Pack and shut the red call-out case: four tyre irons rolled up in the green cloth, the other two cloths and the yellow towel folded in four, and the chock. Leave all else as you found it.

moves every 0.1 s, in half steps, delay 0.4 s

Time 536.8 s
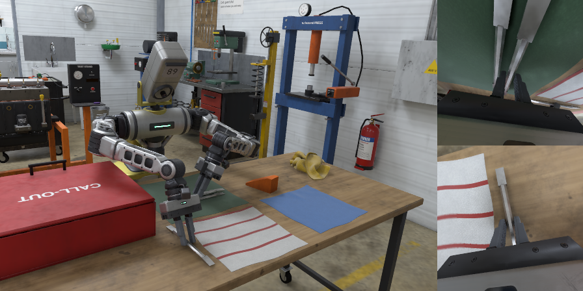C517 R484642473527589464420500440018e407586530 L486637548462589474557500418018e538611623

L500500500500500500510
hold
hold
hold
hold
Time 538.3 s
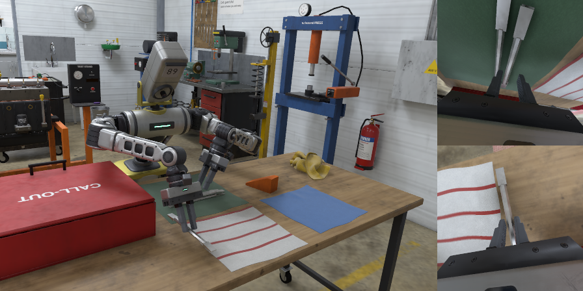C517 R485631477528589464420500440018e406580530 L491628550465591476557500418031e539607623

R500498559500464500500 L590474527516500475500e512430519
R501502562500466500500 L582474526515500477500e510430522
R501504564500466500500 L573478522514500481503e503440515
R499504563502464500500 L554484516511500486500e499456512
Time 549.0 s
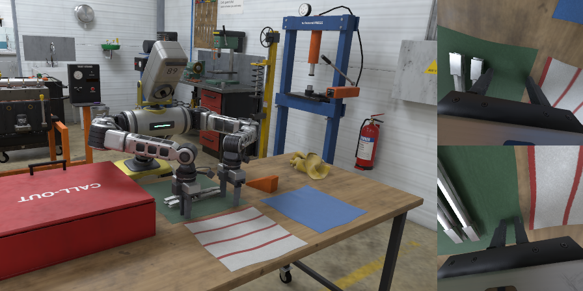C517 R478643516500600500557500418018e408581531 L516641547500600500557500418069e536591616

R490494520500500500540
R489498524500500500524
R489502524
R493502515
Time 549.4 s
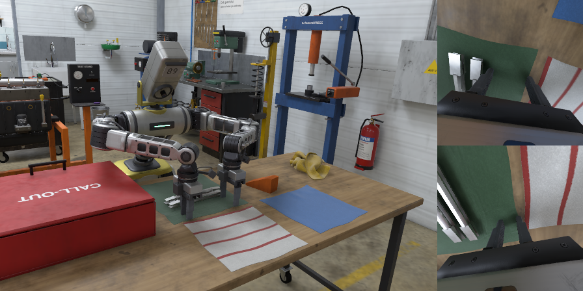C517 R479641516500600500557500418045e408580531 L516641547500600500557500418069e536591616

hold
hold
R502508500 L500508498
R502514498 L500514498
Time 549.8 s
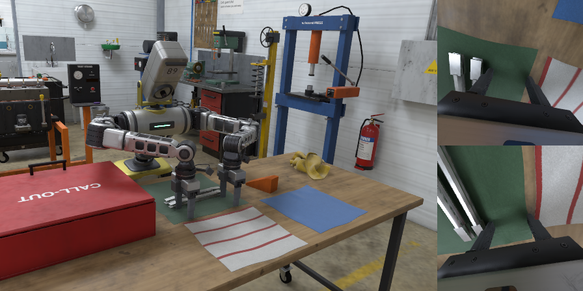C517 R476641520500600500557500418069e405580530 L516641547500600500557500418069e536591616

hold
R500504500500500500492 L500506500500500500492
R498504502 L497506503
R495504505500500500490 L496504507500500500490
R494504507 L494506509
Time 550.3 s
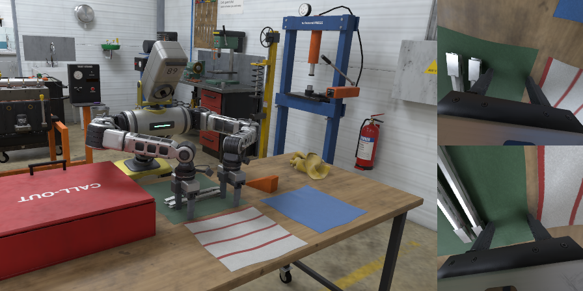C517 R477643520500600500557500418068e405580530 L516643547500600500557500418069e536592616

R494504509500500500490 L494506507500500500492
R494504509 L494506509
R494504507502500500492 L496506509502500500492
R492504507 L496506509
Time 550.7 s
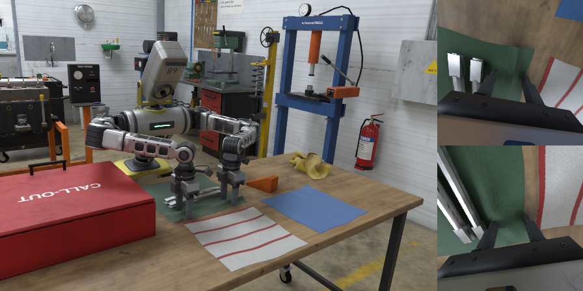C517 R476643521500600500557500418054e405580530 L515643548500600499557500418052e536592617

R492504507500500500492 L496504509500498500492
R494504509 L494504509
R494504509 L494506509
hold
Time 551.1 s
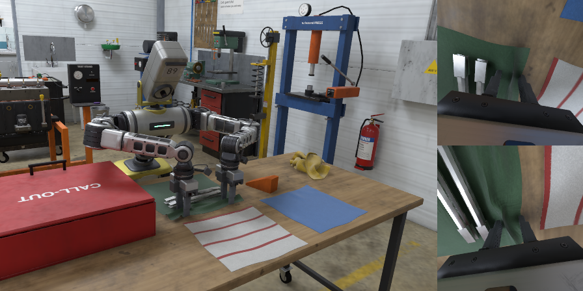C517 R475643522501600500557500418036e403580530 L514643549500600500557500418036e537592618

hold
hold
R495504503502500502493 L497504505502500500493
R495504505502500502490 L494504507502500500490
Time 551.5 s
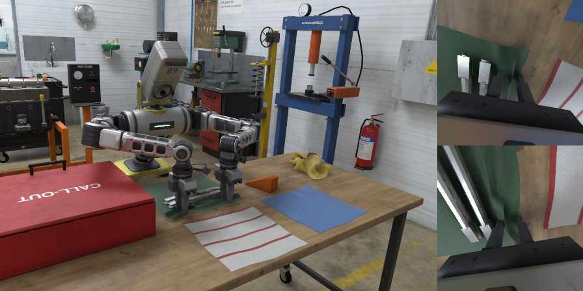C517 R474643524501600500557499418028e402580529 L513643551500600499558499418028e538592619

R495504505500500500493 L494504507500500500490
R494504507500500500491 L496504507500500500491
R494504507 L496504507
R495504505500500500497 L496504507502500500497
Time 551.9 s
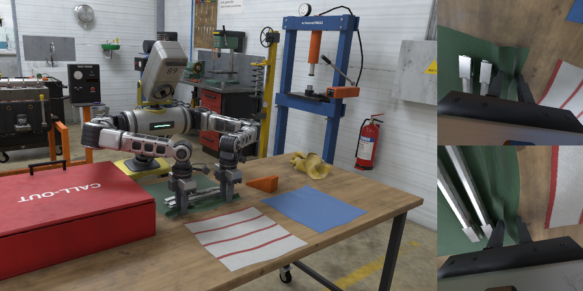C517 R474643524500600500557500418021e402580529 L513643551500600500558500418028e538592619

hold
R498504502500500502505 L500504502500500500506
Re502492502 L500504502
R498504500502500500495 L500504502502500500495e502496502
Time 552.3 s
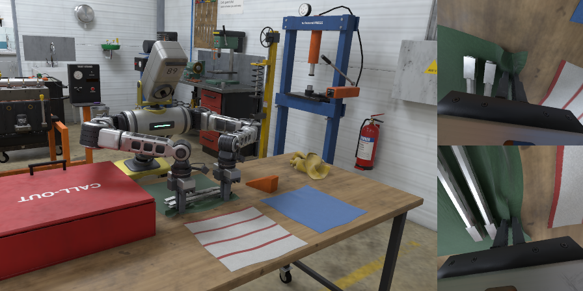C517 R473643526500600500557500418010e401580529 L512643553500600499557499418009e538592620

R498504500502500500500 Le500494500
hold
hold
L500504500500500500500
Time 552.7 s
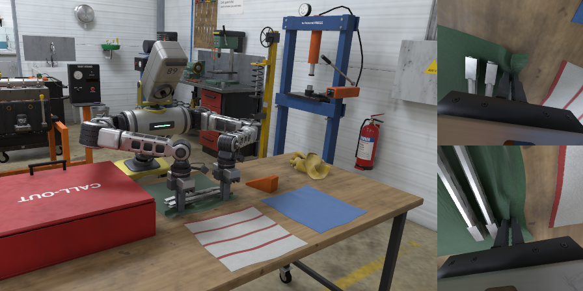C517 R472643526500600499557499418007e401579529 L511643553500600499557499418005e539592620

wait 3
R498496502 L500496502
R497488503 L497488503
R497480503 L497480505
R495478503 L497478505
R497480505 L497480505
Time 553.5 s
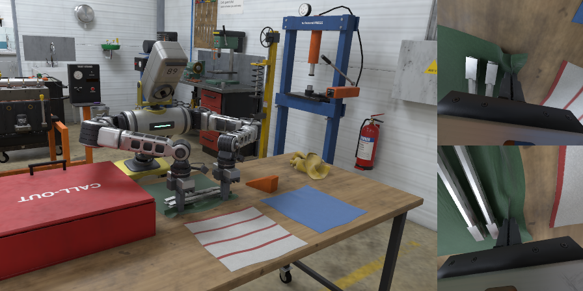C517 R472643526500600500557500418002e401579529 L511643553500600500557500418002e539591620

R497482503 L497482503
R500488502 L500488502
hold
hold
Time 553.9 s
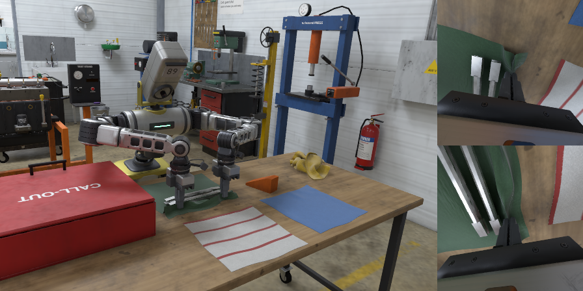C517 R471639527500600500557500418002e400577530 L510639554500600500557500418002e539589620

hold
L500500500
hold
hold
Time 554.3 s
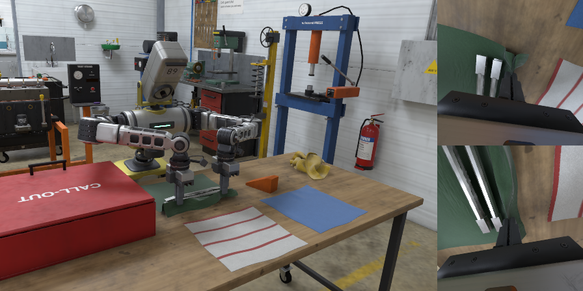C517 R471637528500600500557500418002e399576530 L510637555500600500557500418002e539589621

hold
hold
hold
R500506498 L502506498
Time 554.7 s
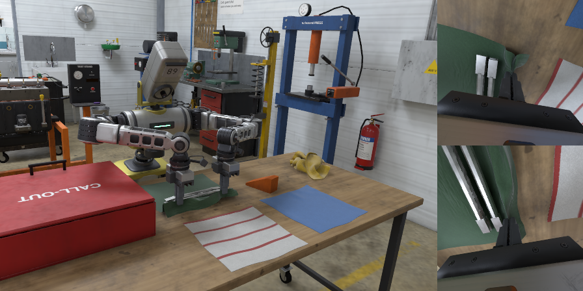C517 R471637528500600500557500418002e399576530 L510637555500600500557500418002e539589621

R501512496 L503512495
R503518495 L506518493
R505520495 L506518493
R505518495 L506518493
R503516497 L504516493
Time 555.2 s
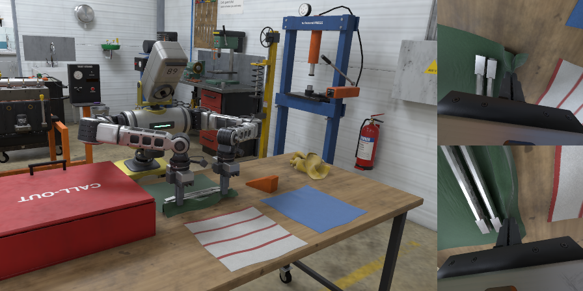C517 R471638527500600500557500418002e400577530 L511638554500600500557500418002e539589620

R500512498
R500510498500500500511
R503506495
R506504491500500500513
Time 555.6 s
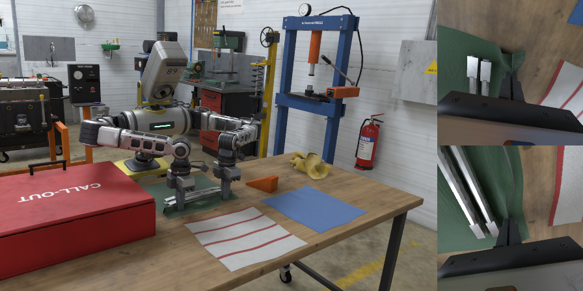C517 R472642526500600500557500418002e401578529 L512641553500600500557500418002e539591620

R506504491
R506504491500500500511
R506504489
R506504489500500500507
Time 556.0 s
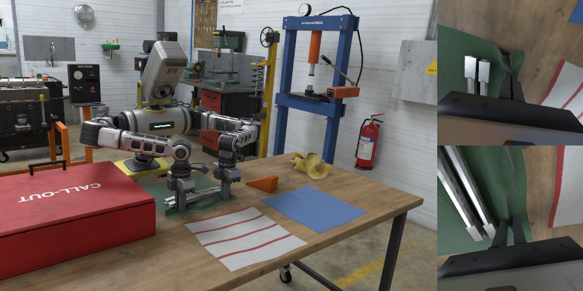C517 R473643525500600500557500418022e401579529 L512642552500600500557500418002e538591619

R506504491
R504502493
R503496495
R503488497500500500512
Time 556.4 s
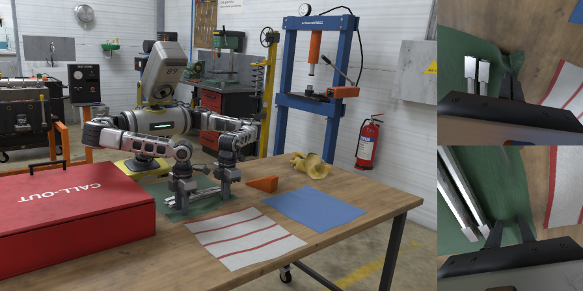C517 R474643523500600500557500418040e403580530 L512642552500600500557500418002e538591619

R508488490
R514494481500500500506
R515502479502500502500
R512502484503500503500
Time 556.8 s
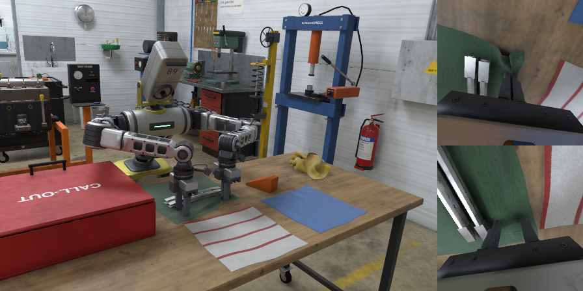C517 R475642522500600500557500418052e404579530 L512642552500600500557500418002e538591619

hold
R502500498
hold
hold
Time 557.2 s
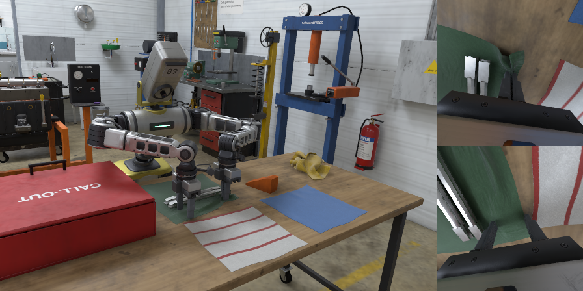C517 R478641518499600501557501418058e407580531 L512642552500600500557500418002e538591619

R500508498
R500516498
hold
R500504500500500500492
R498504502
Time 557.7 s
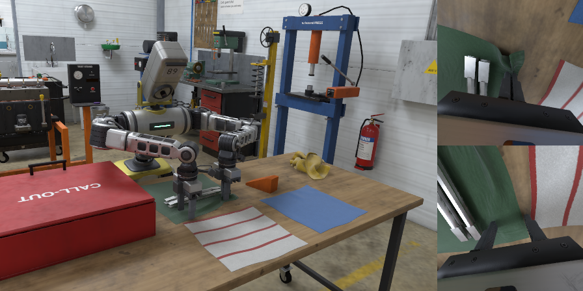C517 R478642518499600502557502418058e408581531 L512642552500600500557500418002e538591619

R495504505500500500490
R494504507500500500493
R494504507500500502490
R494504507
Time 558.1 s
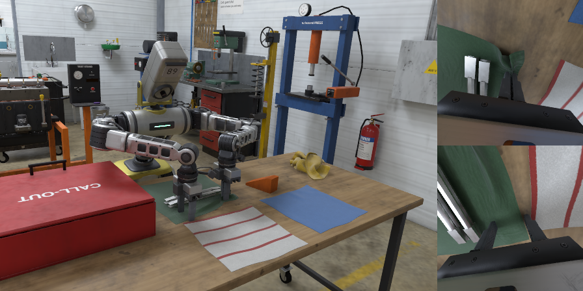C517 R478643518499600502557502418050e408581531 L512642552500600500557500418002e538591619

R494504507500500500490
R494504507
R495504505500500500494
R494504507
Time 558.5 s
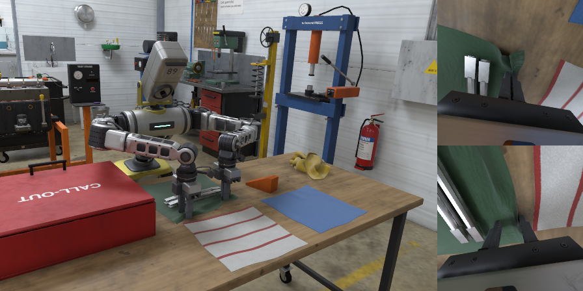C517 R477643519499600501557502418038e407581531 L512642552500600500557500418002e538591619

R494504507
hold
hold
hold
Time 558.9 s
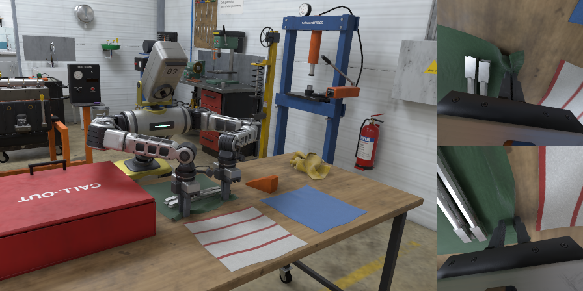C517 R476643521499600502557502418022e406581530 L512642552500600500557500418002e538591619

R497504503500500500493
R494504507500500500490
R494504507500500500491
R495504505
hold
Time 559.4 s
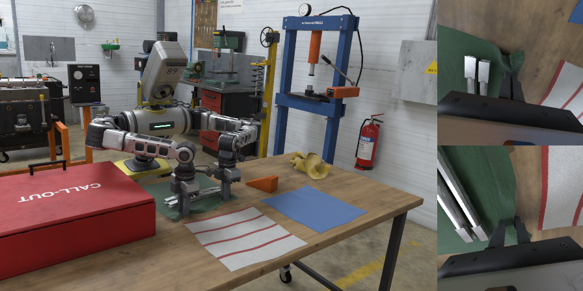C517 R476643521499600502557502418018e405580530 L512642552500600500557500418002e538591619

R498504502
R498504502502500502495
hold
R498504500500500500500
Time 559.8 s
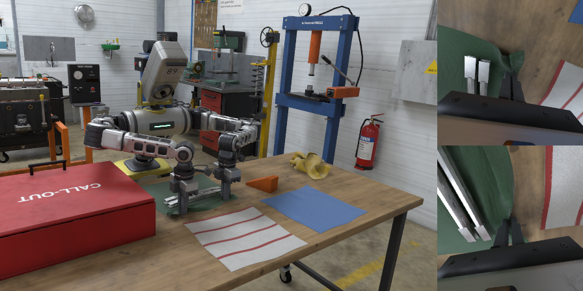C517 R475643522499600501557502418008e404580530 L512642552500600500557500418002e538591619

hold
hold
hold
R497498503 L497494503
